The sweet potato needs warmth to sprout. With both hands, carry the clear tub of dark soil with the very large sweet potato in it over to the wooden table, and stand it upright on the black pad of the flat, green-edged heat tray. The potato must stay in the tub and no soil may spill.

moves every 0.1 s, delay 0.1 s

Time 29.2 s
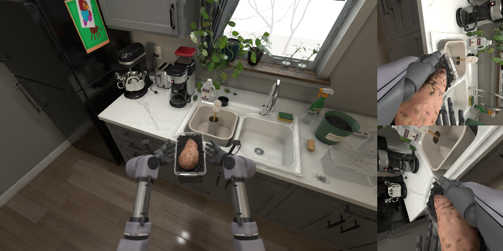C546 R510653364407497537522576561030t556604574i530643597m505653603r480644598l456621586e541642248 L490653364594498535521423439030t556396575i530357597m505346601r480354596l456377584e457641250 E500546

Rr503474519 B496500483
Rm500499500 B495500483
Rm500499500r503475519l504482515 Lm500503504 B496499485
Rm500499499 B496499486
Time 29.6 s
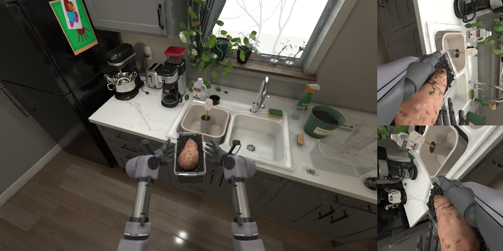C546 R510653364407498537522576561030t556604574i530643597m505653603r480644599l456621587e541642248 L490653364594498535521423439031t556396575i530357597m505345600r480354596l455377584e457641250 E500546

Rm500498499r503476519l504482514 Ll505522518 B497499487
Rm500494504 Lm500505506 B497499489
Rm500496501l504482515 Lm500505506 B498499491
Rm500498500l505481516 Lm500505506 B498500494
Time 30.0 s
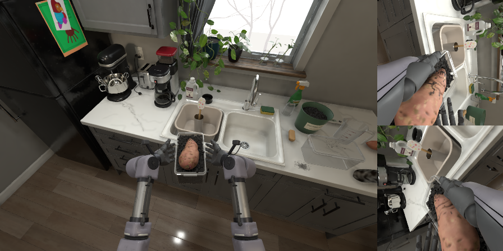C546 R510653364407498536522577561029t556604574i530643597m505652602r480646596l456622585e540642249 L491653364594497535521423439030t556396575i530357597m505345600r480355596l456377584e457641250 E500546

Rm500499499 Lm500504504 B499500496
Rm500501499 Lm500505504
Rm500500501 B500500498
Rr503473522 Lm500504504 B499500496
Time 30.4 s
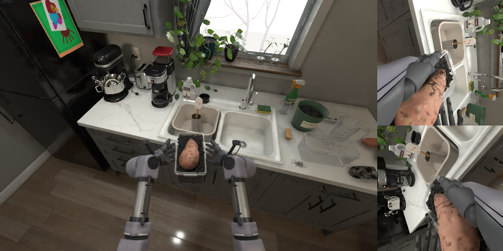C546 R509654364407498536522577561029t556604574i530643597m505652600r480646596l455623584e540642249 L491653364594497535520423439029t556396575i530357597m505348603r480355597l456377585e457641250 E500546

Rm500499503 Ll505521517 B498500493
Rm500500502 Ll505521517 B497499490
Lm500504504l505521517 B497499488
Rm500499502 B496499486
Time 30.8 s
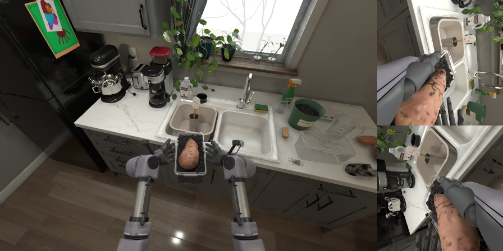C546 R509653364407497536521576561030t556604574i530643597m505653601r480646596l455623584e540642249 L490653364594498535521423439029t556396575i530357597m505348603r480355597l456377585e457641250 E500546

Rm500499502r503472522 B496499484
Lm500503503 B496499484
B496499484
B496499484
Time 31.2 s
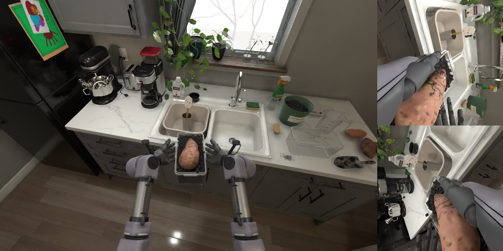C546 R509653364407497536521576561030t556604574i530643597m505655601r480646596l455623584e540642249 L491653364594498535521423439029t556396575i530357597m505348603r480355597l456378585e457641250 E500546

Rm500499502 B496500484
Lm500502503 B496500485
Rm500499501r503472522 Ll505520516 B496499486
Ll505520516 B497499488
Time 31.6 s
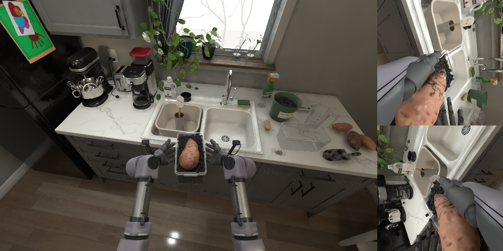C546 R509653364407497536522576561031t556604574i530643597m505656600r480646596l456623584e541642248 L491653364594497535521423439029t556396575i530357597m505347602r480355597l456378585e457641250 E500546

Ll505520516 B498499491
Rm500498503r503471522l505481516 Ll505520516 B498500493
Rm500497504 Ll505520516 B499500496
Rm500496504 Ll505520516 B499500498
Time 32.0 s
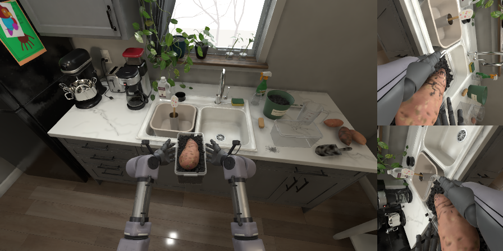C546 R510653364407497536522576561031t556604574i530643597m505655600r480646596l455623584e540642249 L491653364594497535520423439029t556396575i530357597m505347602r480355597l456378585e457641250 E500546

Rm500495505l505480516 Ll505520516 B499500498
Ll505520516 B499500496
B499499494
Rr503472522 B498499491
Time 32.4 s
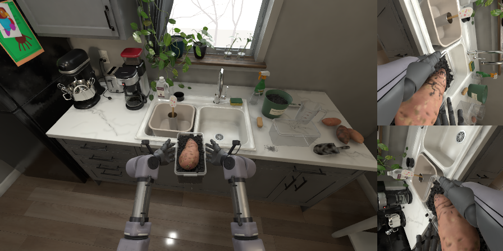C546 R509653364407497536522577561030t556604574i530643597m505653602r480646596l456622585e540642249 L490653364594498535521423439029t556396575i530357597m505347602r480355597l456378585e457641250 E500546

B497499488
Rl505480516 B496500487
Ll505521517 B496500485
Rm500498502 B496499484
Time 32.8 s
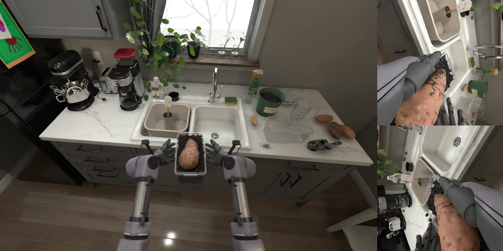C546 R510653364407497536522576561030t556604574i530643597m505653602r480646596l456622585e540642248 L491653364594497535521423439029t556396575i530357597m505347602r480355597l456378585e457641250 E500546

Rl505480517 Lm500502503 B496499483
Rl505480517 B496499483
Rm500497503l505480517 Lm500502502l505521517 B496499484
Lm500503503l505521517 B496499485
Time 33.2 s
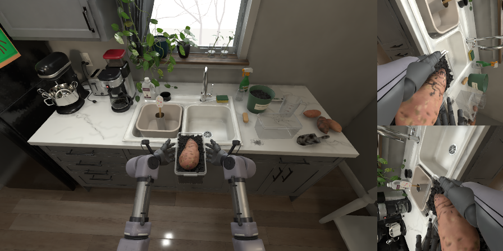C546 R510654364407498536522577561030t556604574i530643597m505653601r480646596l456623584e541642248 L491653364594497535521423439030t556396575i530357597m505345601r480355597l456378585e457641250 E500546

Rm500497504l505479517 Ll505521517 B496499486
Rm500498503 Lm500503503l505521517 B497499488
B497500490
B498500492
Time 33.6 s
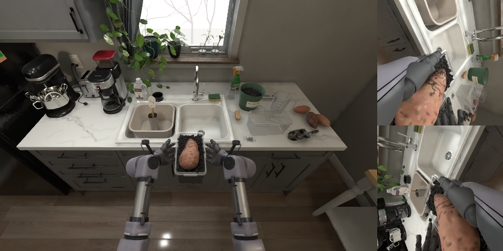C546 R510653364407497536522577561030t556604574i530643597m505653602r480646596l456623584e540642249 L491653364594497535521423439030t556396575i530357597m505347602r480355597l456378585e457641250 E500546

Rl505478518 B499500495
Ll505522517
B499500499
Rm500497504 B499500497
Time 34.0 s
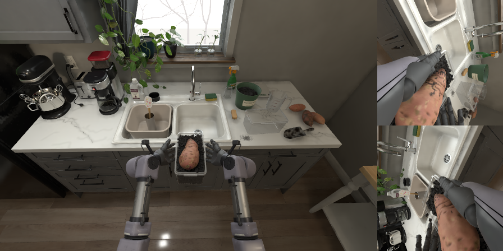C546 R510653364407498536522577561030t556604574i530643597m505654602r480646596l456623585e540642249 L491653364594497535520423439029t556396575i530357597m505347602r480355597l456378585e457641250 E500546

B499499494
Lm500502502 B498499491
Rm500498502 B497499489
B496499487
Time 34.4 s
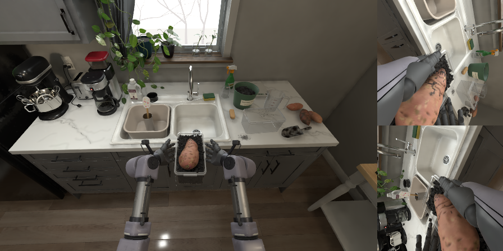C546 R509653364407497536521576561030t556604574i530643597m505654601r480646596l456623585e540642249 L490653364594498535521423439029t556396575i530357597m505347602r480355597l456378585e457641250 E500546

B496499486
Rm500496504 B496500485
Rl505478517 Ll505521517 B496500484
Ll505521517 B496499483
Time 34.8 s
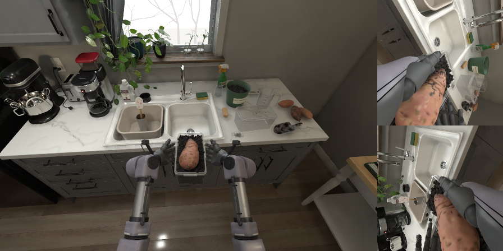C546 R510653364407497536522577561030t556604574i530643597m505654602r480646596l456623585e540642249 L491653364594498535521423439029t556396575i530357597m505347602r480355597l456378585e457641250 E500546

Ll505521517 B496499483
Ll505521517 B496499484
Ll505521517 B496499486
Ll505521517 B497499488
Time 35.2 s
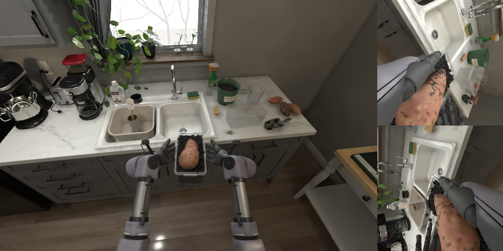C546 R510653364407498536522576561029t556604574i530643597m505653602r480646596l456622585e540642249 L491653364594498535521423439029t556396575i530357597m505347602r480355597l456378585e457641250 E500546

Rm500498503 Ll505521517 B497500489
Ll505521517 B498500491
Ll505521517 B498500494
Rm500497503r503473522 Ll505521517 B499499497
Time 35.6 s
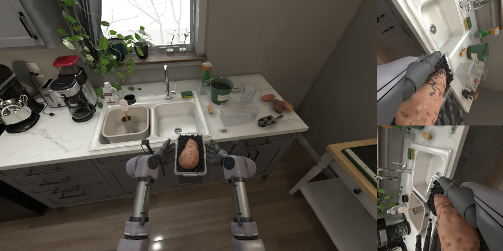C546 R510653364407498536522576561030t556604574i530643597m505654602r480646596l456622585e540642249 L491653364594497535521423439029t556396575i530357597m505347602r480355597l456378585e457641250 E500546

Ll505521517
B500500498
B499500495
Rr503472522 B498500492
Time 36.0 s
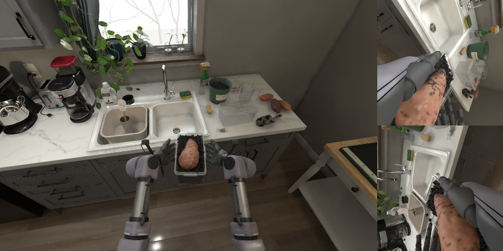C546 R509653364407498536522577561030t556604574i530643597m505653602r480646596l456622585e540642249 L491653364594498535521423439029t556396575i530357597m505347602r480355597l456378585e457641250 E500546

Lm499501502 B497499490
B497499488
B496499486
Lm499501502 B496499485
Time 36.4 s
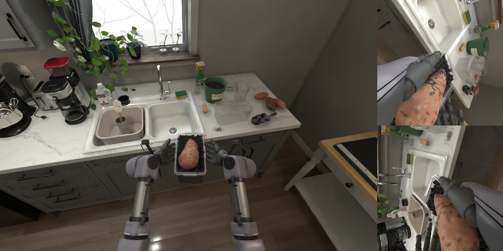C546 R509653364407497536522577561030t556604574i530643597m505653602r480646596l456622585e541642248 L490653364594498535521423439030t556396575i530357597m505346601r480355597l456378585e457641250 E500546

Lm499502503 B496499484
Lm499503504 B496500483
Lm499505506 B496500483
Rl505479517 Lm499505506 B496499484
